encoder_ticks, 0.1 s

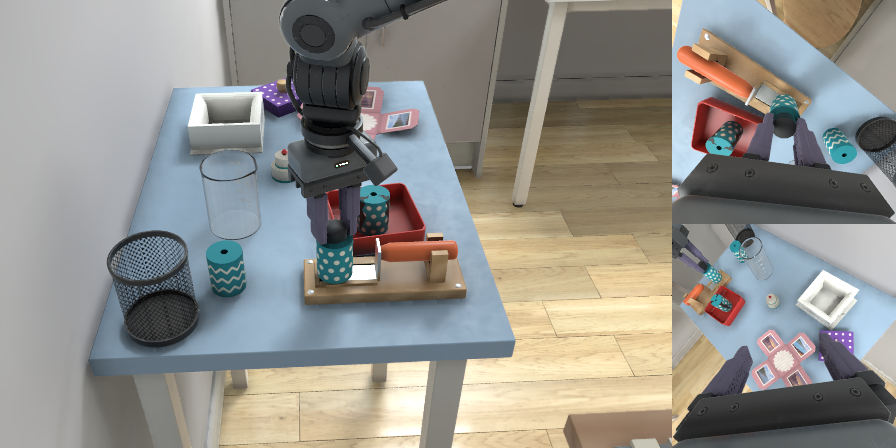R joints 29 36 -44 117 -67 -37 -98, 426 -43 238, 30 51 -80, 77 -63 -12, 94. L joints 54 60 -80 82 -66 -14 40, 442 427 102, 0 0 -100, 92 39 -1, 30. Torso joints 685. Base. Camera 467 1075 612, -3 -79 -62, -100 5 -1
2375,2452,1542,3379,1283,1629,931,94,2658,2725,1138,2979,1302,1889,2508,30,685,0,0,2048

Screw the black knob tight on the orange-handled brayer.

2375,2452,1542,3380,1283,1629,931,94,2681,2731,1099,2988,1320,1899,2199,0,685,0,0,2048
